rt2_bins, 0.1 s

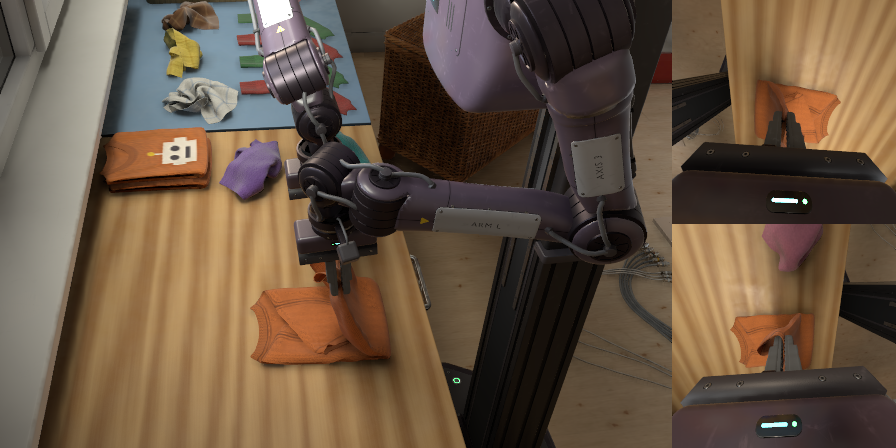R 274 -41 925, -9 0 -100, -100 2 9, 3. L 276 105 925, -9 0 -100, 100 -1 -9, 7. Base. Camera 424 882 1717, -13 -75 -65, -99 15 3

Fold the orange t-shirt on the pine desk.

0 136 128 123 129 131 128 255 136 128 123 128 132 128 237 128 128 128
